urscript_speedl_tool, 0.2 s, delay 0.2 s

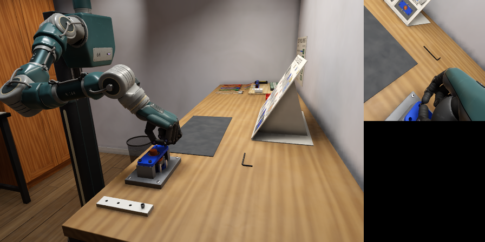R -59 261 606, 0 100 7, 100 0 -2, 0, tips 18 36 106, 19 53 108, 7 45 64, -10 42 57, -21 42 52. Base. Camera 318, -2 30 96, 100 6 0

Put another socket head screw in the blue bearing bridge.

speedl(in_tool([0.000, 0.000, 0.015, -0.01, -0.02, -1.12]), a=5)
rq_move(245)
set_thumb([0.000, -0.016, -0.001])
set_index([0.001, 0.011, 0.001])
set_middle([0.000, 0.000, 0.000])
set_ring([0.000, 0.000, 0.000])
set_little([0.000, 0.000, 0.000])
set_base([0.000, 0.000, 0.00])
